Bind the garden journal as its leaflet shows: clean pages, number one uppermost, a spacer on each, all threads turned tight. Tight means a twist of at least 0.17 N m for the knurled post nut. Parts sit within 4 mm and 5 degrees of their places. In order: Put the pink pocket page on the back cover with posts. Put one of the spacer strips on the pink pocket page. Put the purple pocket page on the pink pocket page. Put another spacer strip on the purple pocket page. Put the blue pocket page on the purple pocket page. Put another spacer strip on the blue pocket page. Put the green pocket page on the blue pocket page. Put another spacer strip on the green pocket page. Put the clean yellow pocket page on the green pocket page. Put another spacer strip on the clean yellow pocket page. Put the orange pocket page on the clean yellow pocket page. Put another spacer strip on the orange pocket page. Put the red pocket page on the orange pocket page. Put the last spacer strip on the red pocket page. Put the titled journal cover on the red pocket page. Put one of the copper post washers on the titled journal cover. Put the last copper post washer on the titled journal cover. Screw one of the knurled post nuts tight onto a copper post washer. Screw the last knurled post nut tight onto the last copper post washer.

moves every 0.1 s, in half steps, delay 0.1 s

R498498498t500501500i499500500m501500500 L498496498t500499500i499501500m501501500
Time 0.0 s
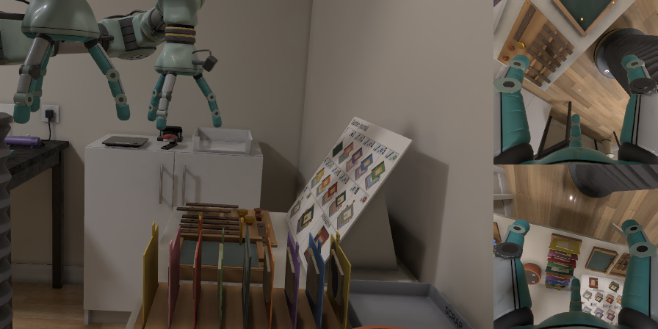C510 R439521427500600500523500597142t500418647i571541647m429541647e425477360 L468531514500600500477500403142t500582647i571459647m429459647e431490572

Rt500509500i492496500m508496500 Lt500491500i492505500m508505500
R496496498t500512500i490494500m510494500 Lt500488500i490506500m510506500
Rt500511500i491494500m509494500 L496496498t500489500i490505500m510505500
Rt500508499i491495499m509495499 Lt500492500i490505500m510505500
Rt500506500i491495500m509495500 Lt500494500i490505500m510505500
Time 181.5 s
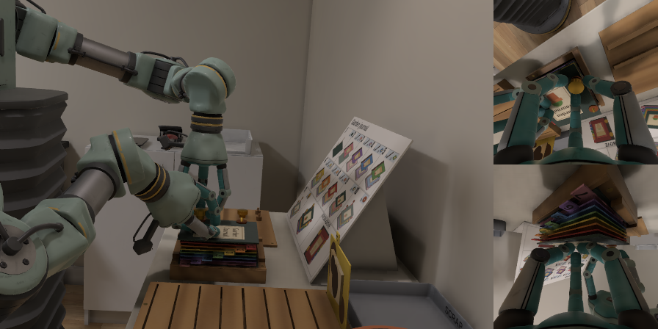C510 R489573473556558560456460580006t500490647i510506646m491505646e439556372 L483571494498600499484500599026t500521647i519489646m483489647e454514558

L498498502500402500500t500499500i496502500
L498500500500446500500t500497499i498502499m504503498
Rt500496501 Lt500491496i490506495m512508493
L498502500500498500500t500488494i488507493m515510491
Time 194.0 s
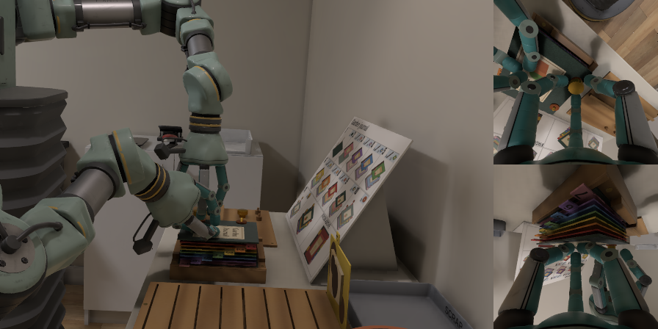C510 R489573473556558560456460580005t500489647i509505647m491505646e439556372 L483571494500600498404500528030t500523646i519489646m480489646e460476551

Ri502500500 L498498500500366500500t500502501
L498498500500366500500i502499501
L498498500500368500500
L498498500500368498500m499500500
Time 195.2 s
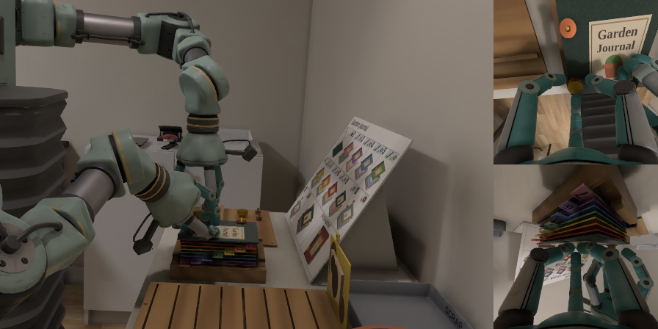C510 R489573473556558560456460580005t500489646i510505647m491505646e439556372 L483571494502600501552500414036t500526647i522487647m477487647e459489555

L498498500502368500500
Rt500495501 L500498500500368500500
L498498500500366500500
L500498502500366500500
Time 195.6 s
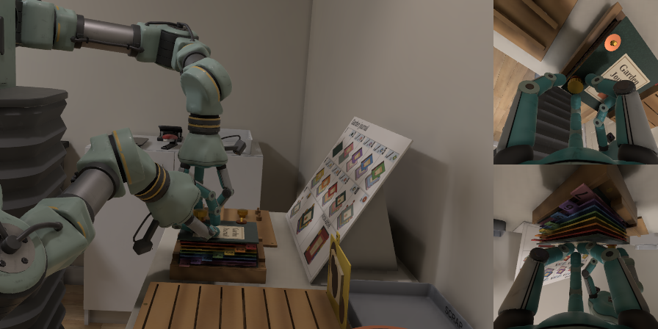C510 R489573473556558560456460580006t500489646i510505647m491505646e439556372 L483571494500600502597501477036t500526647i522487647m477487647e459495556

Rt500496502 L498498500502366500500
L498498500500366500500
L498498500500368500500
L498498500500368500500
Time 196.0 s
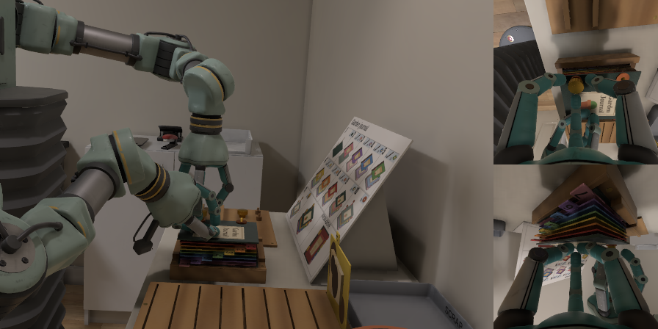C510 R489573473556558560456460580006t500489646i509505646m491505646e439556372 L483571494498600502584501554036t500526647i522487647m477487647e458501557

L498498500500368500500
L498498500502366500500
L498498500502366500500
Rt500496503 L498498500500366500500
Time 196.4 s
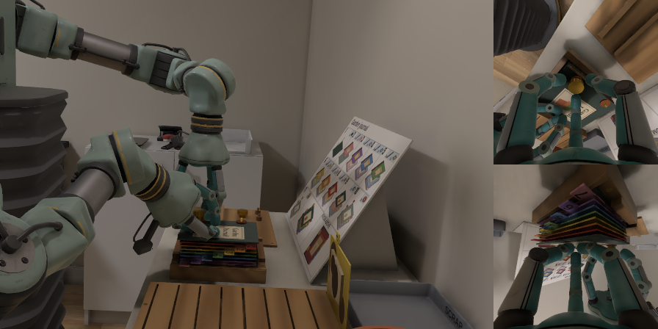C510 R489573473556558560456460580006t500489646i509505646m491505646e439556372 L483571494497600500520501598036t500526647i522487647m477487647e456509558

L498498500500368500500
L498498502500374500500
Rt500496502 L498498502500412500500
L498498500500454500500
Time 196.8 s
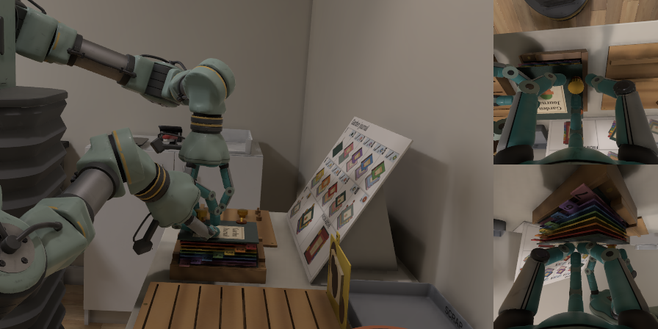C510 R489573473556558560456460580006t500489647i510505647m491505646e439556372 L483571494498600498446500584036t500526647i522487647m477487647e453516558

hold
hold
hold
L498502502500500500500t500495500i496502500m504502500
L500504502t500487500i490506500m511506500
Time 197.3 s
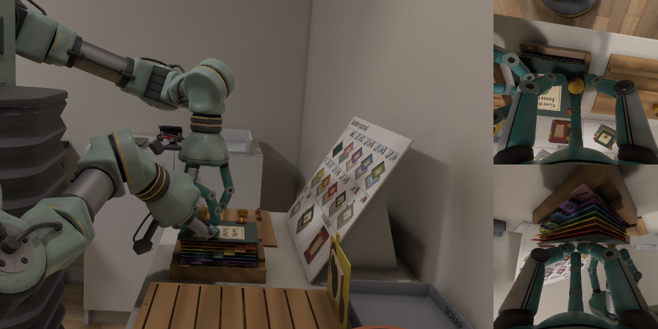C510 R489573473556558560456460580006t500490647i510506647m491505646e439556372 L483571494498600498437500577035t500526647i522487647m477487647e453518558

Li490506500
Lt500493498i492505497m508504497
Rt500496501 Lt500488493i485509491m514508491
Ri501500501 Lt500485490i481511487m518510487
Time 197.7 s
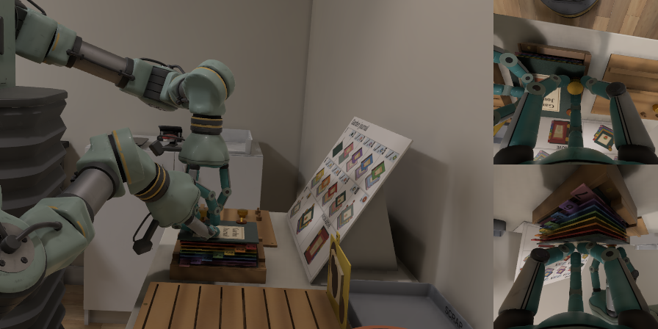C510 R489573473556558560456460580006t500489647i510505647m491505646e439556372 L483572494498600498436500577021t500518648i516490647m484491647e452518558

Lt500485491m518511488
L498496500500508498500t500481489i476514483m523513484
R498500500 L498496500500544498500t500479488i474515482m524514483
Rt500496502 L498496500500586500500m525514483e510476500
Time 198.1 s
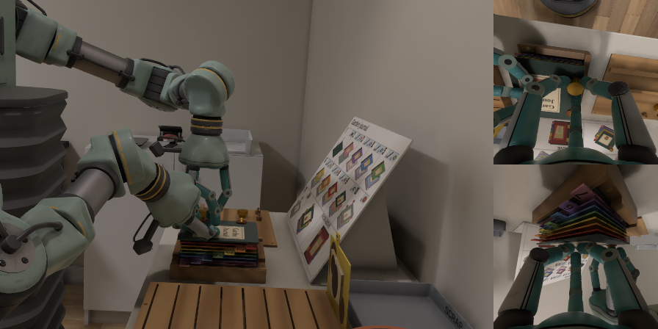C510 R489573473556558560456460580005t500489646i509506647m491505646e439556372 L483572494498600498439500579018t500517646i515491646m485492646e452519558

R498502500 L500496500500618500500i475516482
L500494500500630500500m526513482
Ri502500500 L498494500500632500500
L498496500500632500500
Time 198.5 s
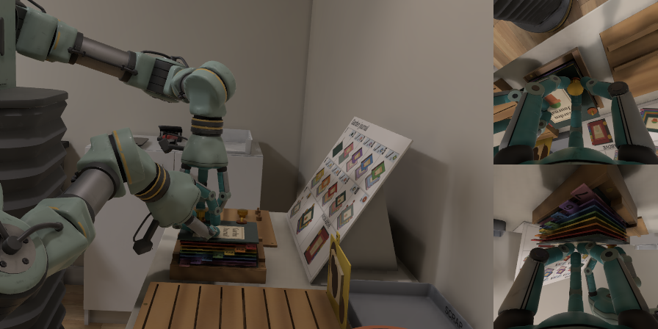C510 R489573473556558560456460580005t500489646i509506647m491505646e439556372 L483572494498600500501500600018t500517646i515490646m485492646e454513558

Rt500495502 L498496500500632500500
L498496500500632500500
L498496500500632500500i476518482
L498496500500634500500
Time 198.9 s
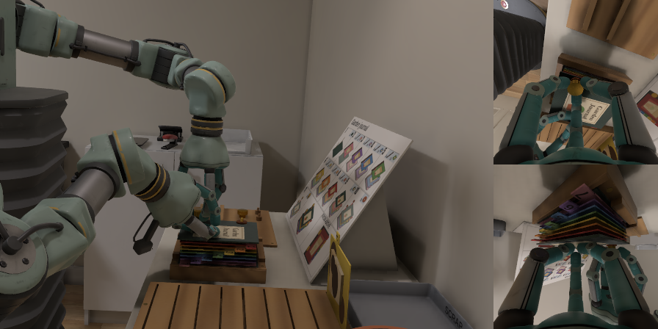C510 R489573473556558560456460580006t500489646i510506647m491505646e439556372 L483572494498600502572500570018t500517646i514490646m484493646e456506557

L498496500500634500500
L496496500500634500500
L496496500500632500500
L498496500500626500500m527511483
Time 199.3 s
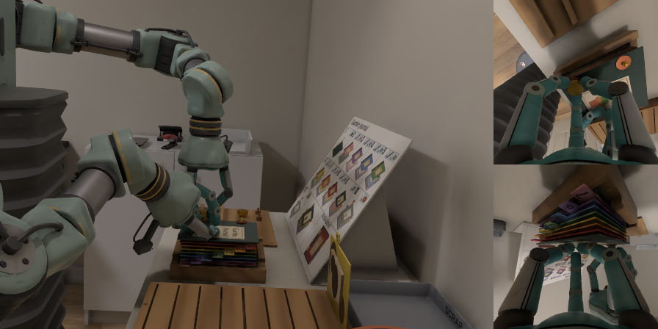C510 R489573473556558560456460580006t500489646i510506646m491505646e439556372 L483572494500600503600500497018t500517646i514490646m484493646e458499556

L498496500500588500500
L498496500500546500500
hold
L498496502500504500500i477519481m527511482
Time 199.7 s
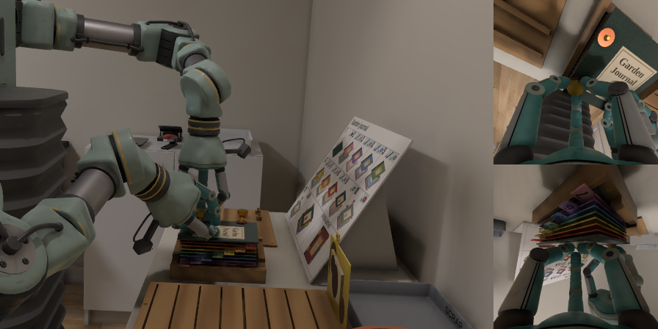C510 R489573473556558560456460580006t500489646i510506647m491505646e439556372 L483573494501600503587501451018t500517646i515490646m484493646e459494556

hold
hold
L498496500500514500500
L498496500500526500500
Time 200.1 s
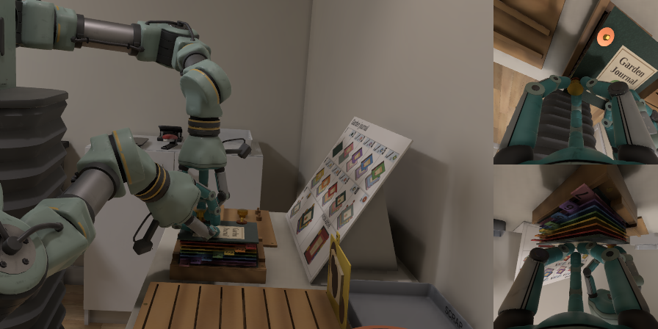C510 R489573473556558560456460580006t500489646i510506647m491505646e439556372 L483573494501600503587501450018t500517646i515491645m484493646e459494556

Ri501499501 L498494500500536500500
L498496500500540500500
L498496500500540500500
L498496500500540500500
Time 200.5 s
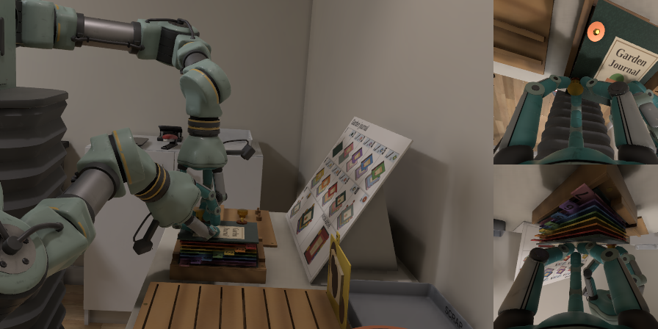C510 R489573473556558560456460580005t500489646i509505647m491505646e439556372 L483573494501600502574501433018t500517646i515491645m485492645e459493556

L498494500500540500500
L498494500500540500500
Ri501500500 L498496500500540500500
L498496500500540500500
